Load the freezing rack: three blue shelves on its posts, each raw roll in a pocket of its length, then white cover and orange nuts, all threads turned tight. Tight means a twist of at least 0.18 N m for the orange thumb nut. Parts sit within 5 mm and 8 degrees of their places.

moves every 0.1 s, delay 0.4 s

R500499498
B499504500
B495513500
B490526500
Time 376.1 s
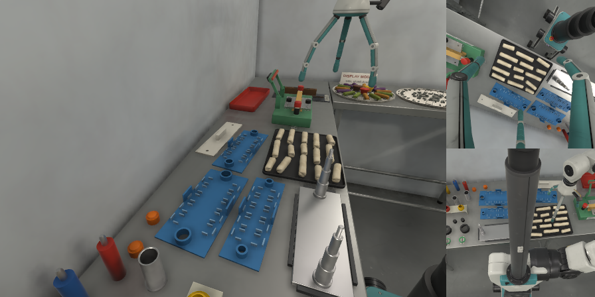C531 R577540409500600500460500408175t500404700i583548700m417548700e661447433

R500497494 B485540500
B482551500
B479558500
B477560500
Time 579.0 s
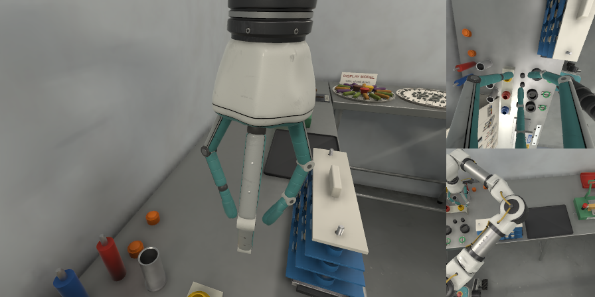C531 R507555296497600501574503433038t500474699i522513699m478513700e587484337

R461523537500511500500
R458527540500514500500
R457529540500514500500e470515492
R457530539500514501500
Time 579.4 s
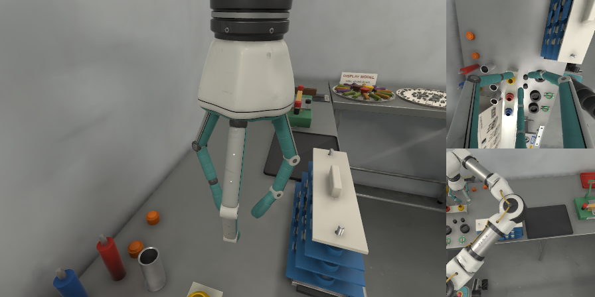C531 R502556300497600501573503432038t500474699i522513699m478513700e585485337

R457530539501514501500
R458530539501514501500
R458530539501514501500
R458532539500514501500
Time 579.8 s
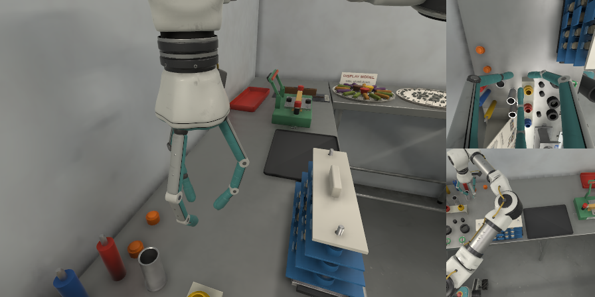C531 R489564313499600500563501422038t500474699i522513699m478513700e576490335

R460532537500514501500
R464532533500511501500
R470530528501508501500
R480524518
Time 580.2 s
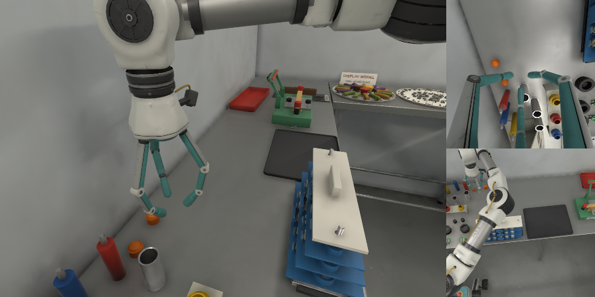C531 R474575326499600500550501413038t500474699i522513699m478513700e564496330

R490518509
R497510502
hold
hold
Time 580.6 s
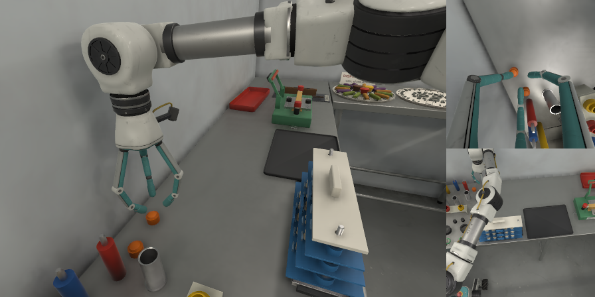C531 R461586338499600500537500407038t500474699i522513699m478513700e550507321

hold
hold
hold
hold
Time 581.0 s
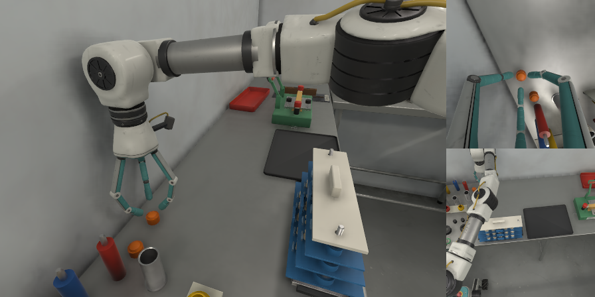C531 R458591340498600500536501407038t500474699i522513699m478513700e546511318

hold
R502498497
hold
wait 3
R501502498
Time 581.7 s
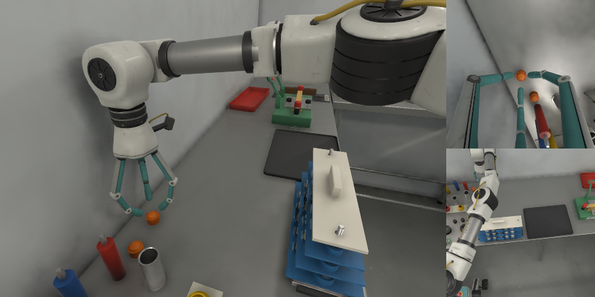C531 R458591340498600501536501407038t500474699i522513699m478513700e547511319

R500507497
R500515497
R500521497501500501500
R501520498
R501516498
hold
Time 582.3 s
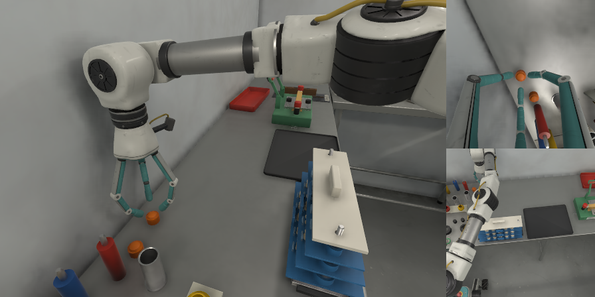C531 R458593340498600501536501407038t500474699i522513699m478513700e546512318

hold
hold
Rt500502500i499499500m502498500
Rt500504500i497498500m504497500
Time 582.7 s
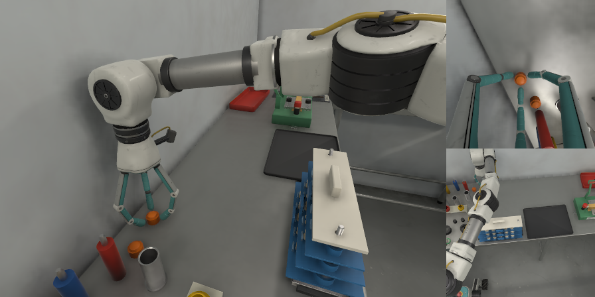C531 R458599340498600501536502407038t500474699i522513699m478513700e547514319

Rt500504500m504497500
Rt500504500i497498500m504498500
Rt500504500i497498500m503498500
Ri497498500
Rm504498499
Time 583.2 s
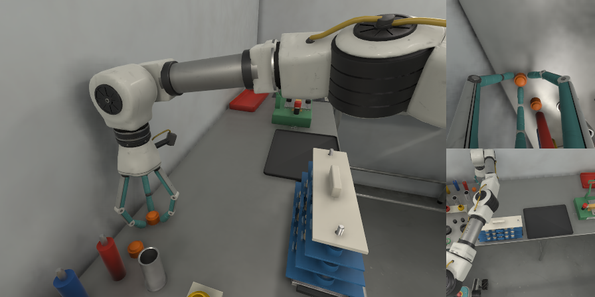C531 R457600339497600501536502407034t500477699i521512699m480511699e547515319

Rt500506498i492495498m510495497
Rt500511496i486492495m515492494
Rt500512496i485492494m515491494
hold
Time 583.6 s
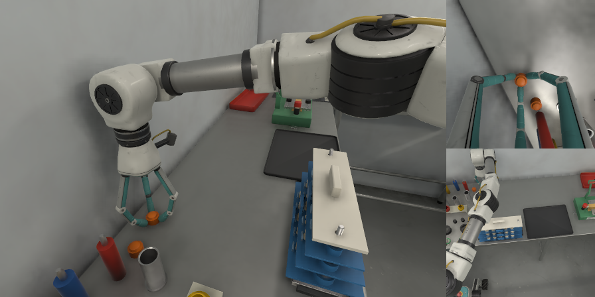C531 R457600339497600501536502407027t500480700i518510699m483510700e547515319

R502493498t500510497
R503486499
R507476499
R514471500500498500500
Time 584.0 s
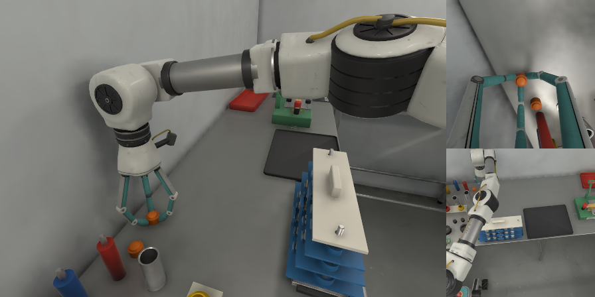C531 R457600340497600501536502407024t500482699i517510699m485509699e547515319

R526471502500492500500
R535473504500485500500
R538478504500480500500e537483526
R536482503499477499500e533485520
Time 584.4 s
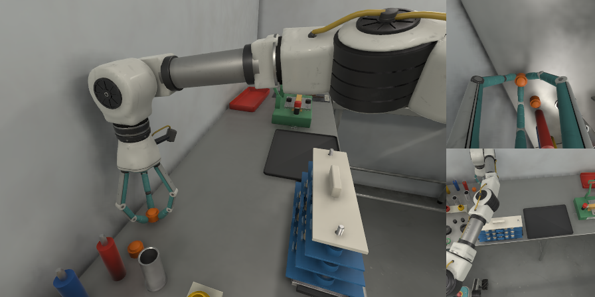C531 R458597340497600501536502407024t500482699i517510699m485509699e548513320

R532486503499476499500e529489516
R531487503499476499500e528494515
R531487503500476500500
R531487503500476500500
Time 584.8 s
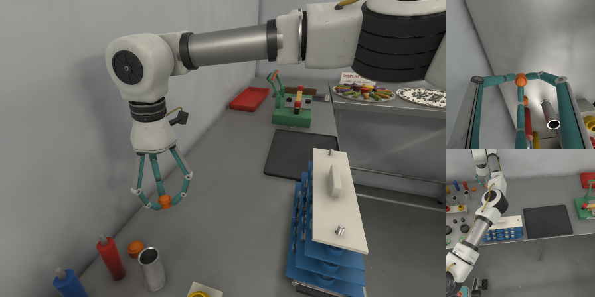C531 R467588341497600501548503412024t500482699i517510699m485509699e559506328

R531488503500475500500
R530488503500475499500
R530488503500475499500
R531488502500476499500
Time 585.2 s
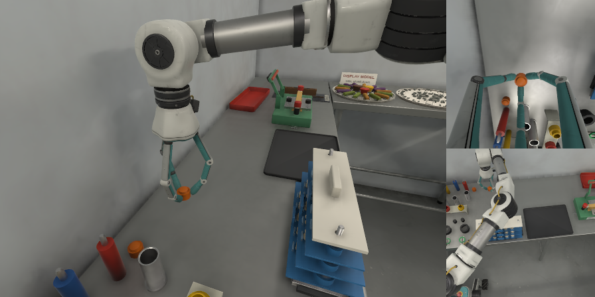C531 R478584343497600500570502429024t500482699i517510699m485509699e569502335

R531488502499476500500
R531488503499476500500
R531489503500476500500
R530489503500475500500
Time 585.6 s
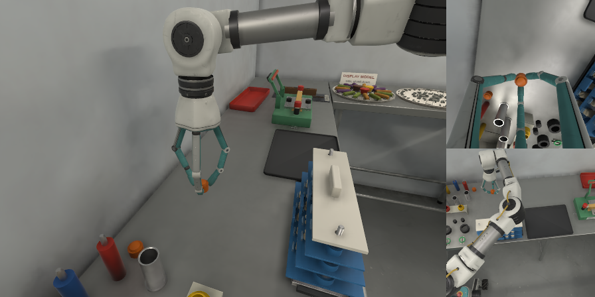C531 R488580345497600499588502452024t500482699i517510699m485509699e579500339

R530489503500475500500
R531488503500476499500
R531489503500476499500i485493495m513490495
R531488503500476499500
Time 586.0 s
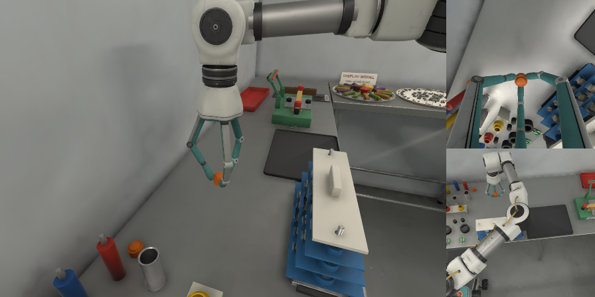C531 R498577346498600498598502478024t500482699i517510699m485509699e589500343

R531489503500475500500
R531489503500476500500
R531489502500476500500t500506499i490495497m510494497
R530489503500476500500
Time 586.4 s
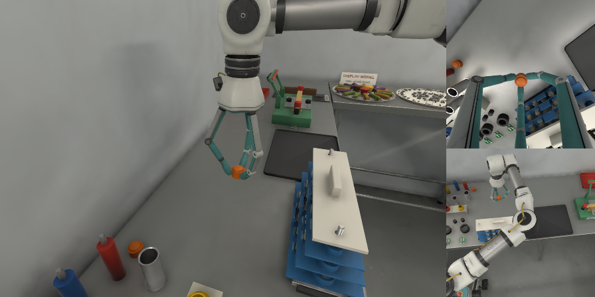C531 R508574348498600498600502506024t500482699i517510699m485509699e599501345

R530489503500475499500t500506498e526502500
R530490503500475499500i491495497e526502500
R531490503500475499500e526504500
R531489503499476500500e527505499
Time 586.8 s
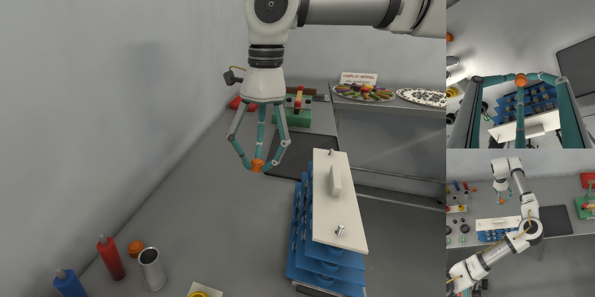C531 R518570349499600497594502534025t500482699i517510699m484509699e609502346

R531489503499476500500
R531489502500476500500
R531490502500476499500
R531490503500476499500
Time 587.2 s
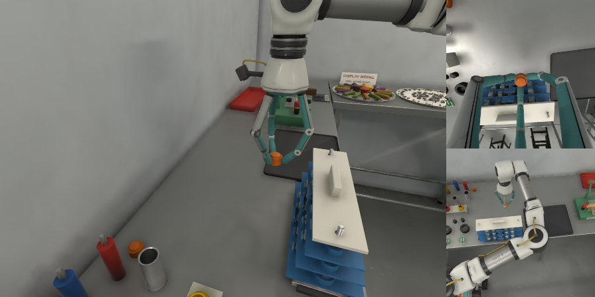C531 R528567351500600497580502560025t500481699i517510699m484509699e617502347

R532490503500476499500
R533490503500476500500
R538490503500478500500i491494496m510495496
R541491504500482500500
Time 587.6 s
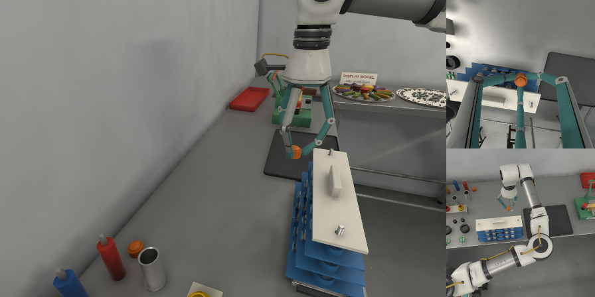C531 R539564353500600497561502580025t500481699i517510699m484509699e626505346

R535495504500489500500
R525499502
R513501500500498499500
hold
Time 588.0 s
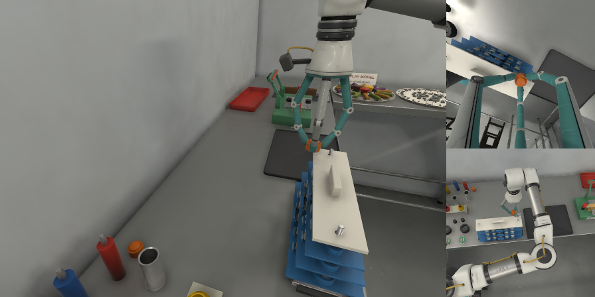C531 R550561355501600497537502593025t500481699i517510699m484509699e635508345

hold
hold
hold
hold
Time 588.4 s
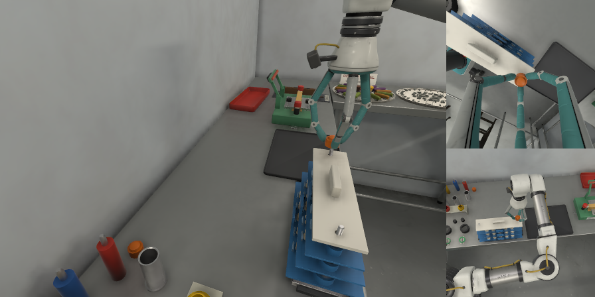C531 R559561356502600497527502596025t500481699i517509698m485509699e643512344

R500499499
R499499499
hold
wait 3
R501500499
